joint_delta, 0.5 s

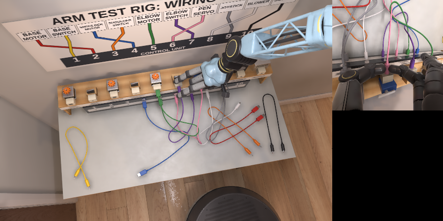R joints 18 58 22 102 10 23 -99, 720 90 141, 3 37 -93, 9 92 38, 5, tips 0 -16 157, 30 95 176, 0 12 159, -30 95 176. Torso joints 765. Base. Camera 362 338 1157, 28 -8 -96, -27 -96 0

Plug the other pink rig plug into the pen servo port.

R510479503526510491498502t500499500i500501500m500501500r500500500 T501 B500500500
